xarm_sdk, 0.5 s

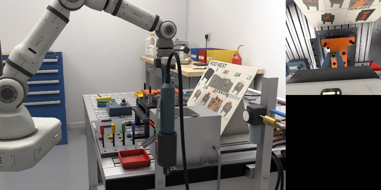R 607 209 975, 0 0 -100, 34 -94 0, 17. Camera 627 -976 1190, -9 97 -21, 100 9 -1
arm.set_servo_cartesian([606.6, 209.1, 974.5, -179.9, -0.3, 19.6])
arm.set_gripper_position(132)

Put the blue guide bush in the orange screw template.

arm.set_servo_cartesian([605.9, 208.5, 975.9, -179.9, -0.3, 19.6])
arm.set_gripper_position(248)
